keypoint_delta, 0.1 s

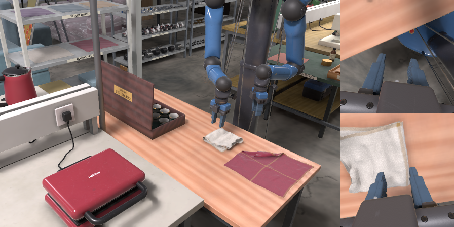R 276 837 1448, -2 100 2, -71 -3 71, 41. L 486 794 1508, 0 100 0, -17 1 99, 40. Base. Camera 927, 2 48 88, 100 -3 0

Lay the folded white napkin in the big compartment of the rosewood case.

R480497519505498494505502495 L500500499 B500500500
